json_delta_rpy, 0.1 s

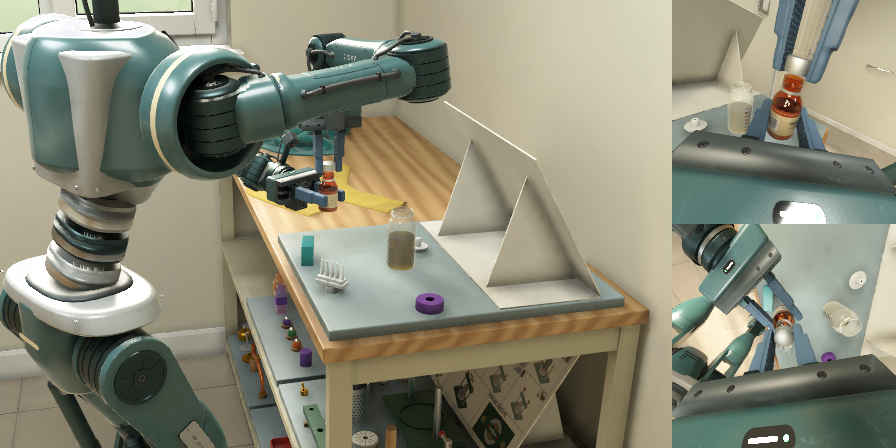R 424 -62 214, -1 -1 -100, 89 -46 0, 25. L 424 -67 152, 1 -100 0, -100 -1 2, 35. Base. Camera -643 -1168 692, 65 67 -36, 72 -70 1

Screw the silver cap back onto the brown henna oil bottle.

{"right": {"position": {"x": 0.0, "y": -0.2, "z": -3.6}, "grip": 0.18}, "left": {"grip": 0.26}}
